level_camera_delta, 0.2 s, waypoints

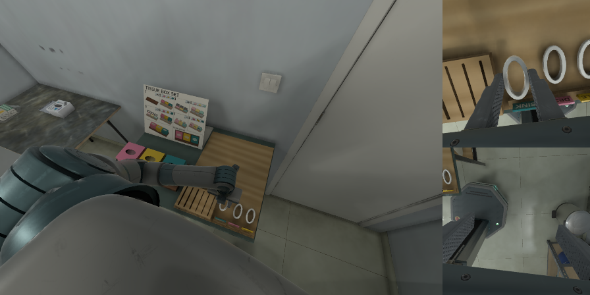R 435 288 12, 0 100 0, 86 0 -52, 128. L 12 771 247, 0 100 1, 93 0 -36, 39. Base. Camera 838, 0 81 59, 100 0 0

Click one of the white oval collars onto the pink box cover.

R500500500500500500500 L462466520499513500489 B500500500
